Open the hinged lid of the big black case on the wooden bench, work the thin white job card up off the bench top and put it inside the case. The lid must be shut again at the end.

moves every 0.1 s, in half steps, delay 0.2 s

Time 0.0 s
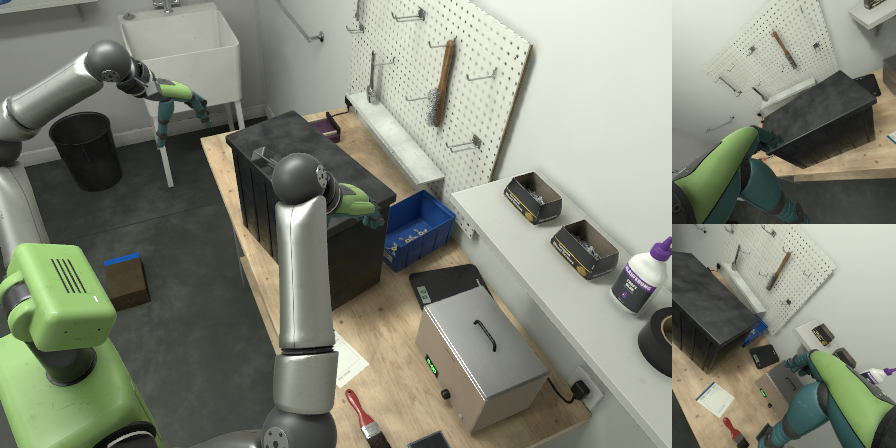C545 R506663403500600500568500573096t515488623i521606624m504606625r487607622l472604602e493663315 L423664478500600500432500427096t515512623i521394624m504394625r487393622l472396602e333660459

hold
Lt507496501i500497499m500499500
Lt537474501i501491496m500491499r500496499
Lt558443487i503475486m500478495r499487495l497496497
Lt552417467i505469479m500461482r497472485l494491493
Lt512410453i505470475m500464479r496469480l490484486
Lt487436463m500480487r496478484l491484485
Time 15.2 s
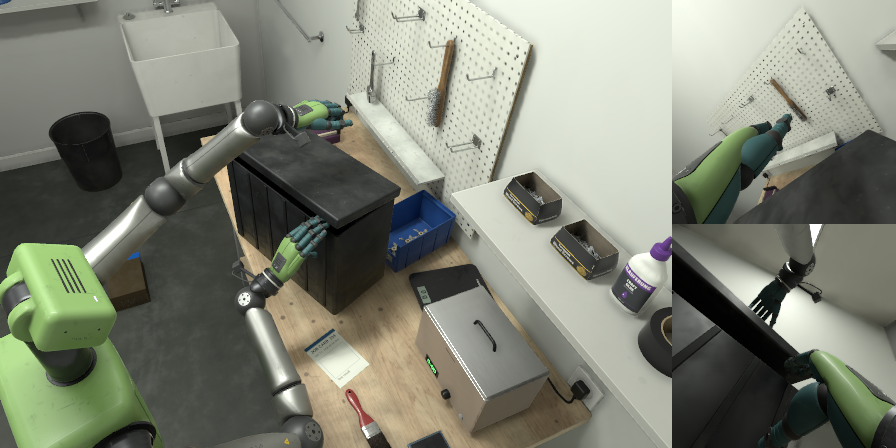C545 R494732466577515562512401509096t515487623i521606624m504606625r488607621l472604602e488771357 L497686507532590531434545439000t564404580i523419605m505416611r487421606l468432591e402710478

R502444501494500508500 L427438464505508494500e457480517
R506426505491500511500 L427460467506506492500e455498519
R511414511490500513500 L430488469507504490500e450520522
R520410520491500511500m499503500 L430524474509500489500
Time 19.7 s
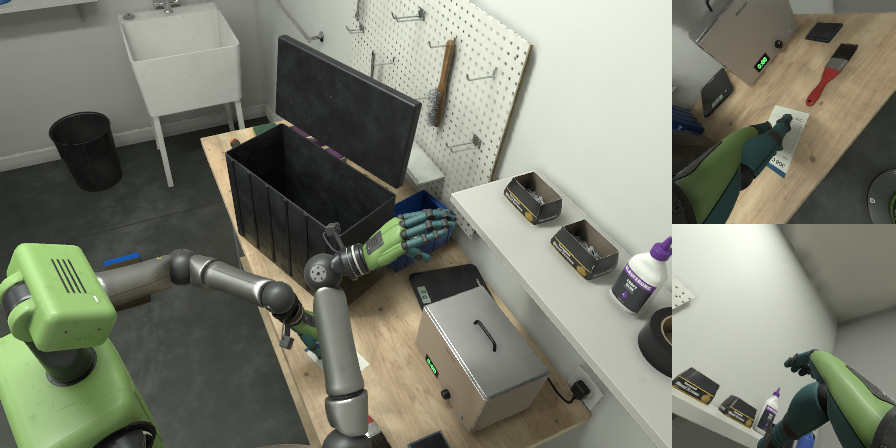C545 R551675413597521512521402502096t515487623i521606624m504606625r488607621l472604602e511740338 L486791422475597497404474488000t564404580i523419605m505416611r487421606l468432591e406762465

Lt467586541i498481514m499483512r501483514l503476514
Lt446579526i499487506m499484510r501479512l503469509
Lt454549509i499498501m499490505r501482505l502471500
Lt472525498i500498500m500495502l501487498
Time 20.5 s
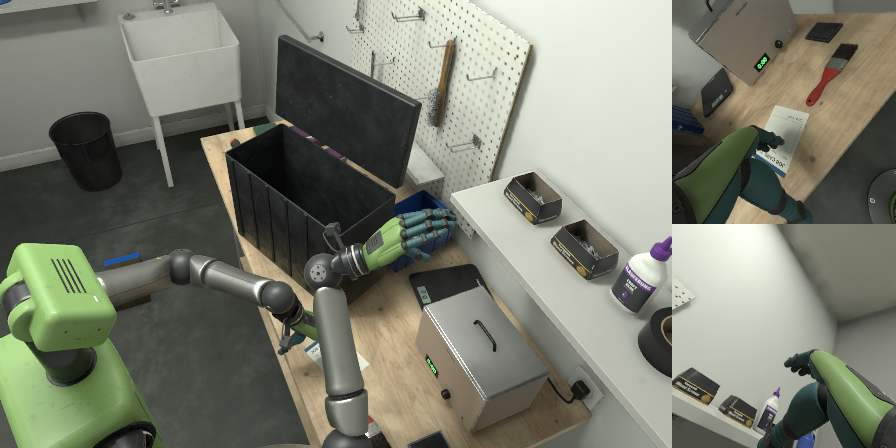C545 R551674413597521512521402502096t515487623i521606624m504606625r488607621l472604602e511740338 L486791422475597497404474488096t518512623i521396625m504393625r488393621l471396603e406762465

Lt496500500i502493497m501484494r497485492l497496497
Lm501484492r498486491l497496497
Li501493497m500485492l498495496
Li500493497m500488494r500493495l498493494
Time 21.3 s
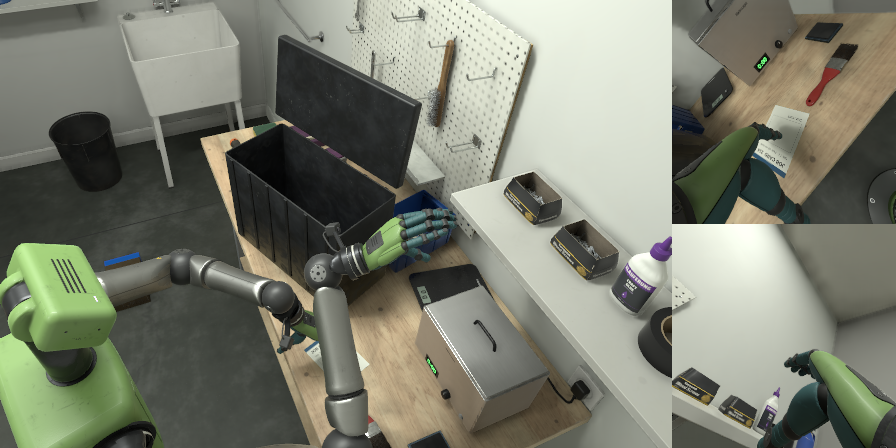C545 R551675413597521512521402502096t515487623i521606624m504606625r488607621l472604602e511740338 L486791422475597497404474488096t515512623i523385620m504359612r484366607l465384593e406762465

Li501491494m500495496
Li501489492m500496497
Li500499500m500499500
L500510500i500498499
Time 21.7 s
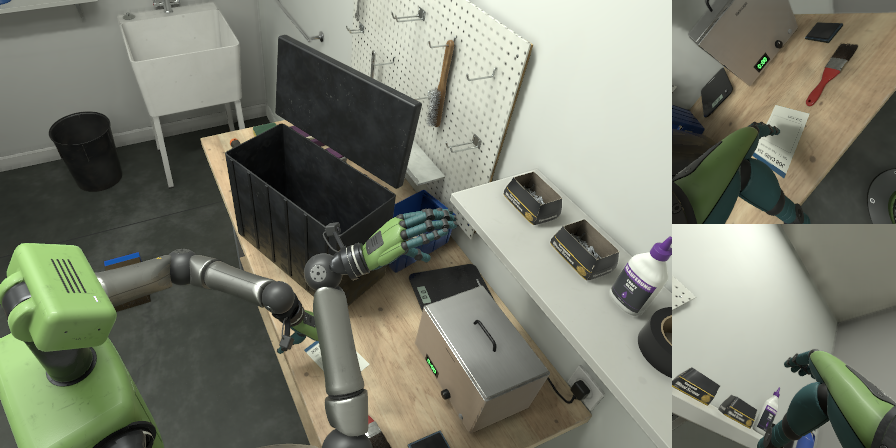C545 R551675413597521512521402502096t515487623i521606624m504606625r488607621l472604602e511740338 L486791422475597497404474488096t515512623i524376615m504353607r484365607l463379588e406762465

L500524500t501500500i500499499m500499500
L500536500i500499500m500499499
L502542501i500499500e491512498
L502540501i500499499e493510500
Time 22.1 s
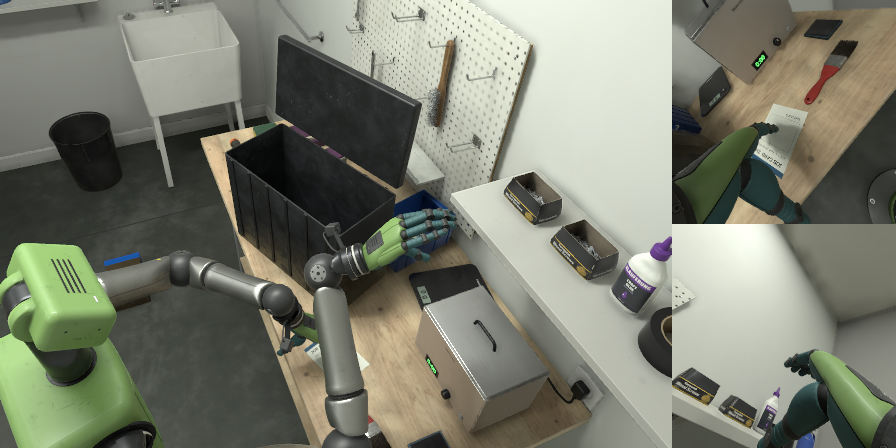C545 R551675413597521512521402502096t515487623i521606624m504606625r488607621l472604602e511740338 L486794422475597497404474488096t515513623i524373612m504351607r484365607l463379588e405763465

L500532500m500499499
L500522500t501500500i500499500m500499499
L499516502i500499500m500499499
L499516502m500499499
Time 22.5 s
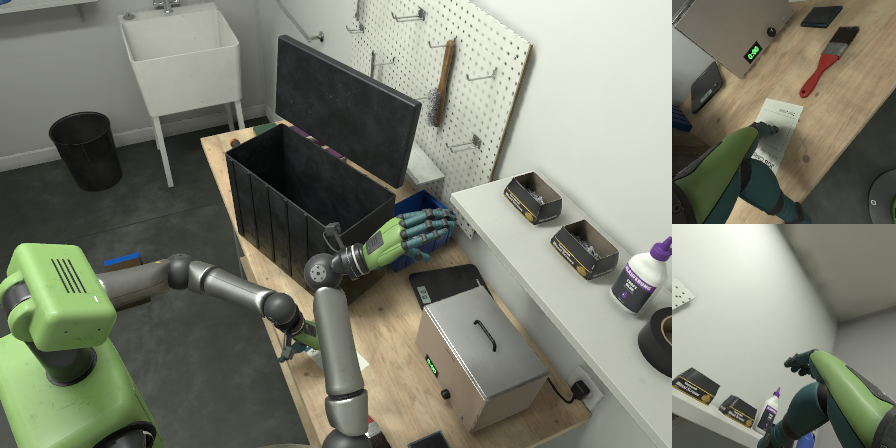C545 R551674413597521512521402502096t515487623i521606624m504606625r488607621l472604602e511740338 L487802422475597497404475488096t516513623i524374613m504350606r484365607l463379588e404766464

Lt500501500i500499500
R503500500 Lt500501500
hold
L497510500t499499500
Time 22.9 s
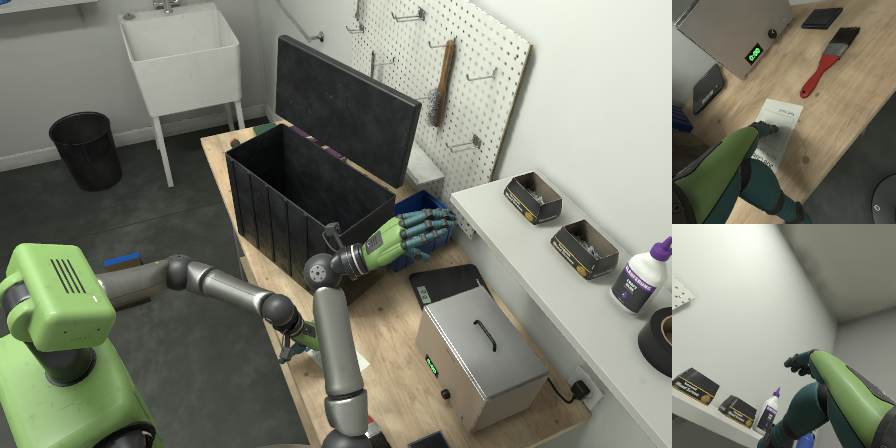C545 R551674413597521512521402502096t515487623i521606624m504606625r488607621l472604602e511740338 L487803422477597497403477488096t517513623i524372612m504349604r484365607l463379588e403766464

L490510497500498507500t498499500i501499499
L479510491t499499500i501499499
L464508485500498507500t501500500i501499499
L451506478500496507500t501500500i501499500
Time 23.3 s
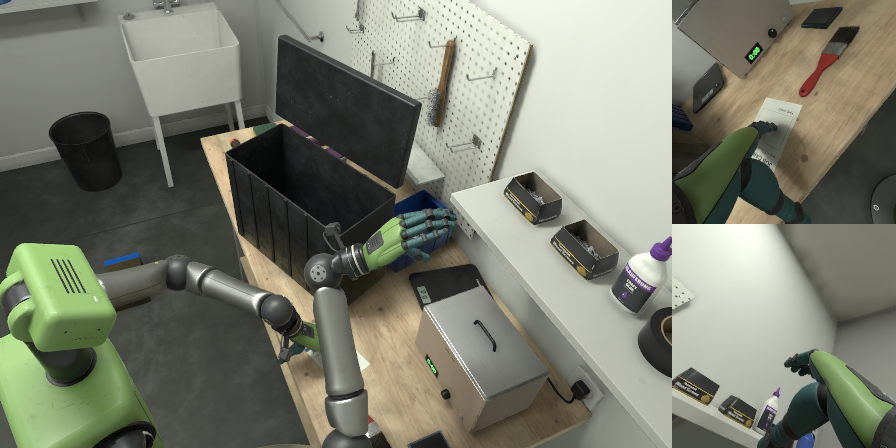C545 R551674413597521512521402502096t515487623i521606624m504606625r488607621l472604602e511740338 L486803421477597496404477487096t515513623i524369610m504348603r484365607l463379588e402767465

L445506476501496506500
L444506475t500501500
L447506474499498504500
L450506477498496506500i500502502m500501502
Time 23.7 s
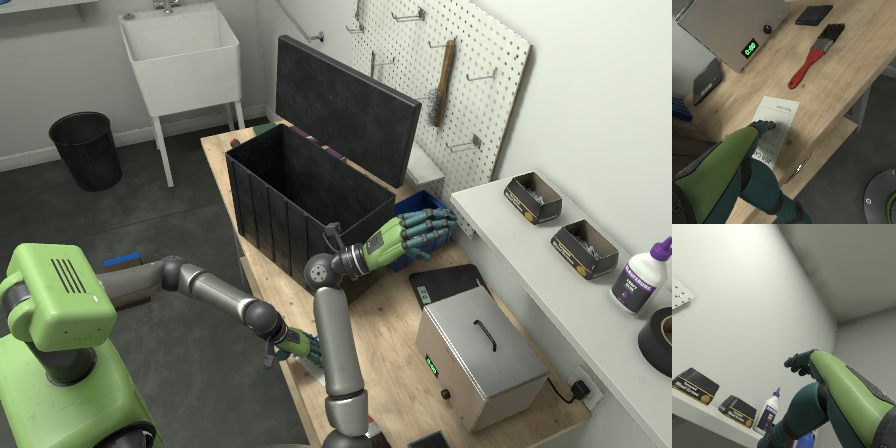C545 R551674413597521512521402502096t515487623i521606624m504606625r488607621l472604602e511740338 L475803416477597497404477485096t516513623i525365607m504347602r484364606l463379588e397770466

L455504480t500499500
L464504485t499499500r500501500
L475504490t500499500m500503502r500499500
L485500493t501500500r500499500
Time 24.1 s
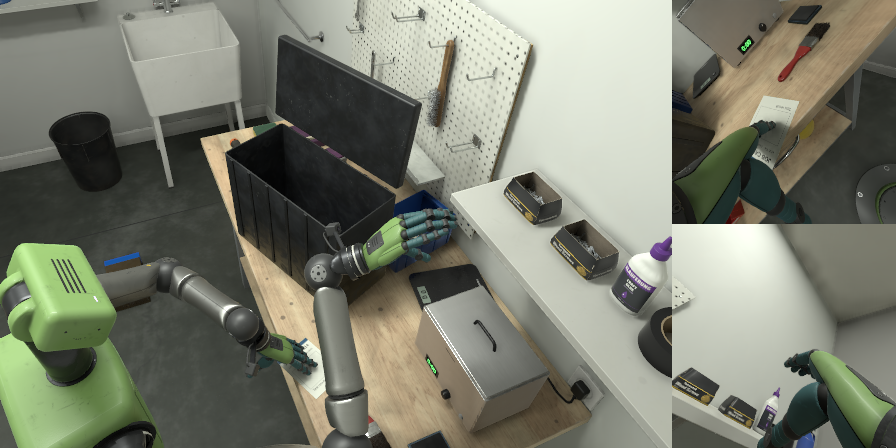C545 R551674413597521512521402502096t515487623i521606624m504606625r488607621l472604602e511740338 L466803412477597496404476483096t516513623i524365607m504346602r484364606l463379588e393772466

L491490495t501500500m500502502r500500501
L494478498i500501501m500500501r500502501e511486506
L492462497t500501500e515480507
L489450494i500499499
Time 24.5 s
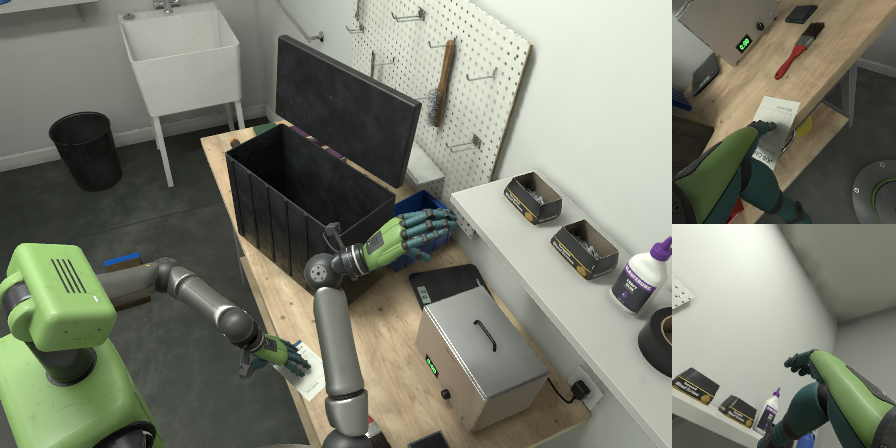C545 R551674413597521512521402502096t515487623i521606624m504606625r488607621l472604602e511740338 L463801411475597495405475483096t517513623i524367608m504347603r484364607l463379588e393771467

L489452494
L491462495t499500500
L494478498t499499500
hold
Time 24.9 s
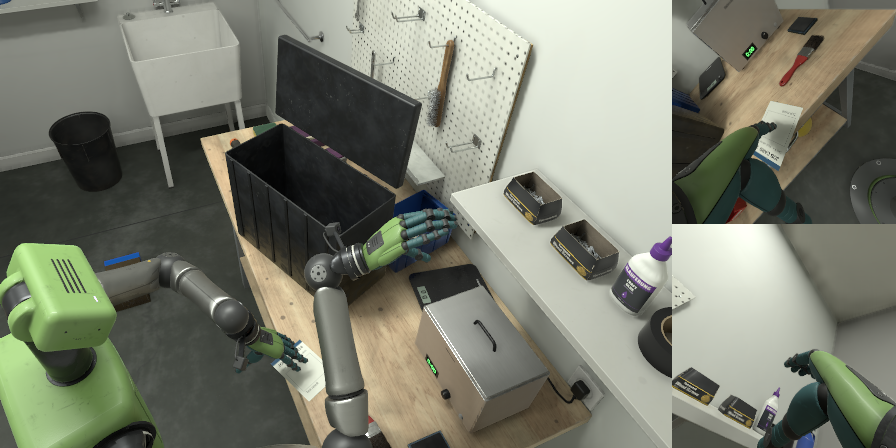C545 R551674413597521512521402502096t515487623i521606624m504606625r488607621l472604602e511740338 L461792410475597495405474483096t517514623i524368609m504347603r484365607l463379588e395768468

hold
Lt501500500
Lt499496502i499506505m500511510r502515509l503505505
L499502502501498496500t499490502i497533517m500554522r503536515l509522517
L496502502502494491500t499486502i497537516m500557520r503538513l508524518
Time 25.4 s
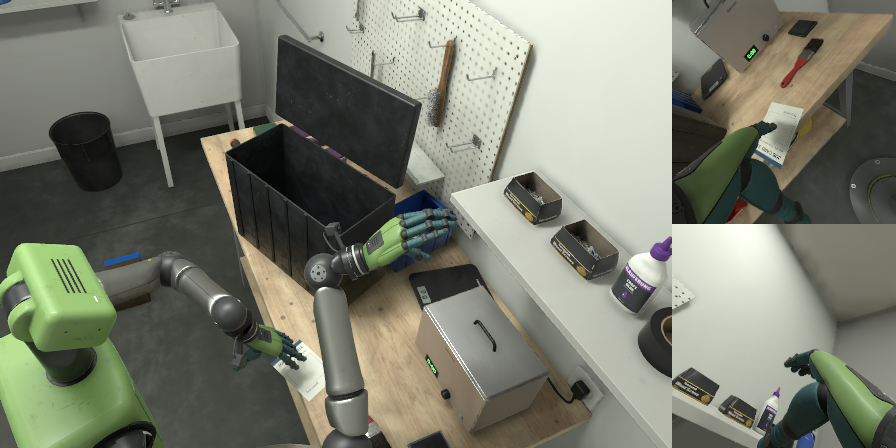C545 R551674413597521512521402502096t515487623i521606624m504606625r488607621l472604602e511740338 L461790410474597495405474483096t516513623i524368609m504347603r484365607l463379588e396767468

L495506504503490482500t500487501
L495508506505488474500t500492500r501514501
L492510507506484469500i500507499m500508500r500513500l501506503
L490512507507482468500t500499499i500510499m500511500r500512500l501509502
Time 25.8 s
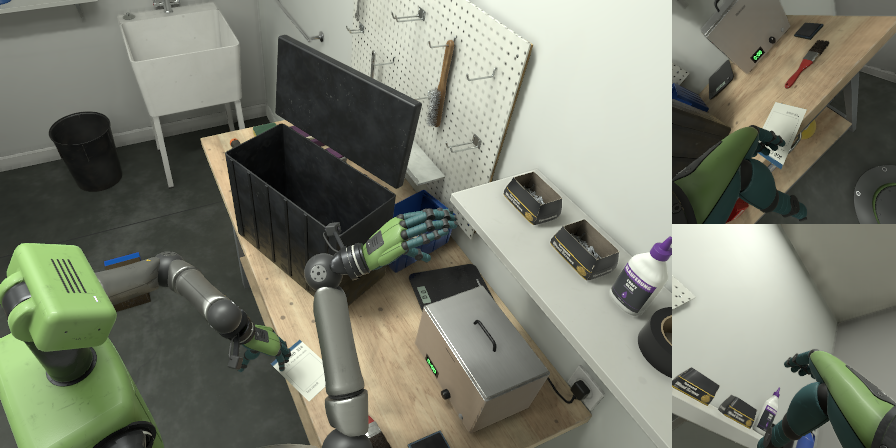C545 R551674413597521512521402502096t515487623i521606624m504606625r488607621l472604602e511740338 L460791410482598496404481479081t515500625i521404626m504403625r487403621l471402606e393769469

L490512507507484468500t500498500i500510500m500512500r500512500l500511502
L491512508507484468500t500494499i500512500m500512500r500512500l500511501
L492514507507484468500t500490500i500513500m500512500r500512500l500512500
L492514507508486466500t500490500i500512500m500512500r500505500l500511500e460520497
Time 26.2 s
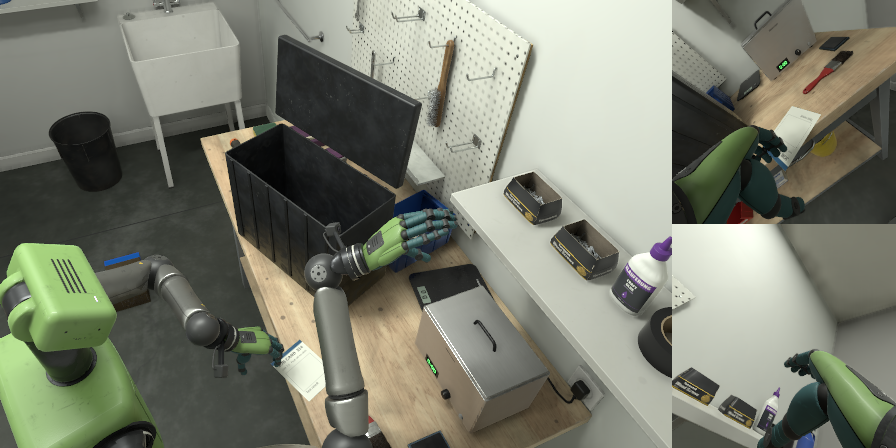C545 R551674413597521512521402502096t515487623i521606624m504606625r488607621l472604602e511740338 L460793412506600500406506467065t515495625i521415625m504415625r487417621l473413609e384774469

L491512508508490466500t500489500i500505500m500505500r500504500l500505500
L491512508511496466500t500490500i500504500m500504500l500503500
L490514507514500465500t500494499i500505499m500502499
L490514507514504465500t500500499i500501500m500501500l500501500
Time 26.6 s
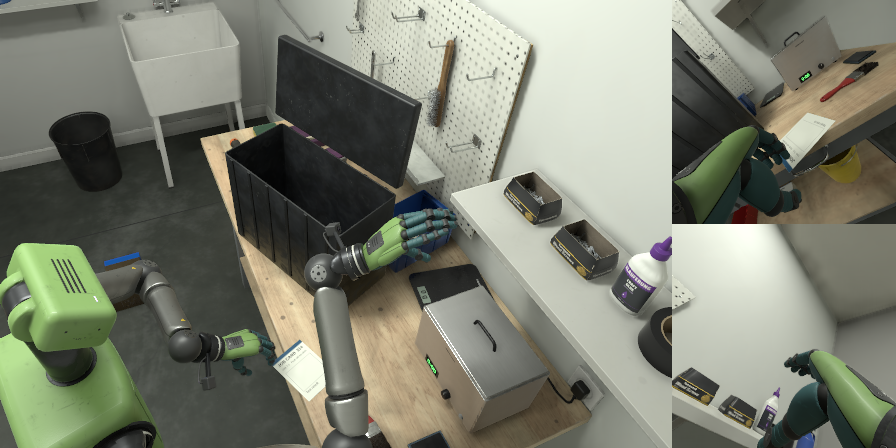C545 R551674413597521512521402502096t515487623i521606624m504606625r488607621l472604602e511740338 L459796415534594509416534458039t515483625i521428625m504428625r487428621l472426609e372779469

L488514509514506465500t500499500i500501500e442500506
L490516510514506465500t501486497i500506499m500503499e446498504
L491516508514506465500t500500501i500499500m500501500e450500502
L491514508514508465500t500498500i500501500m500501500
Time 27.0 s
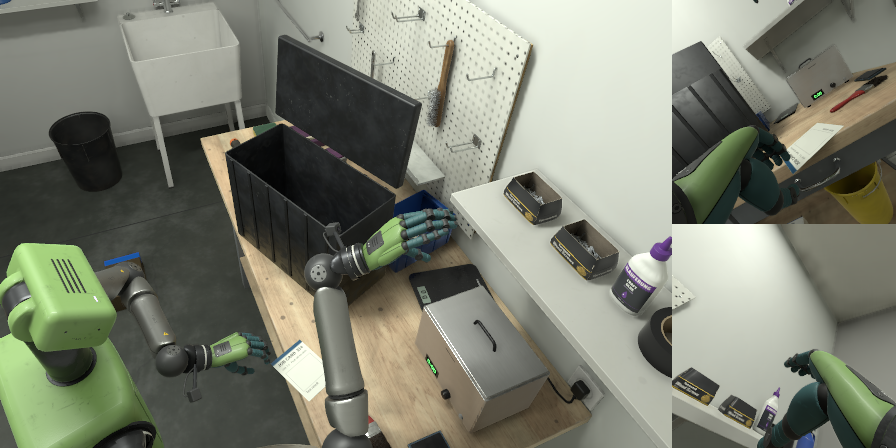C545 R551674413597521512521402502096t515487623i521606624m504606625r488607621l472604602e511740338 L457798416554582516425556464035t515480624i521430625m504429625r487429621l472427609e362780469

L491512508511512466500t499505502i500496501m500499501
L490514510507516468500t500502500
L491512511506520469500
L493512510506524472500
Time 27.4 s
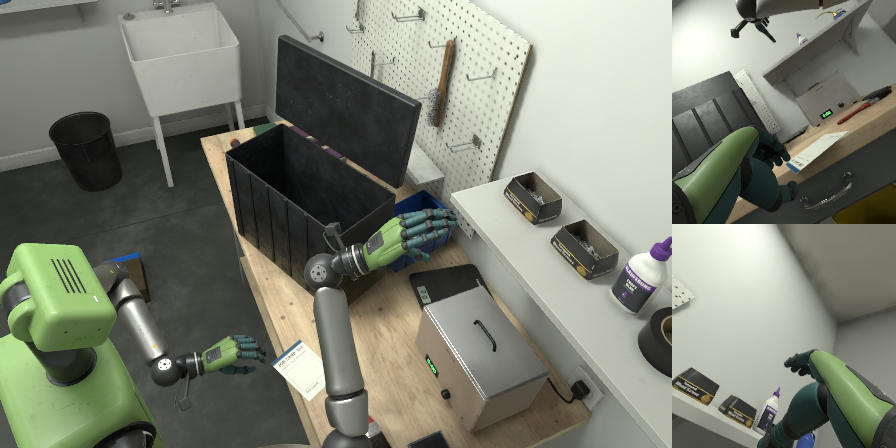C545 R551674413597521512521402502096t515487623i521606624m504606625r488607621l472604602e511740338 L456801418575564519441577475029t515475624i521431625m504430625r487429621l472427609e352779470

L494512511508524470500e491478515
L494512511505524471500e502482514
L494512511505524471500
L493512512506524472500
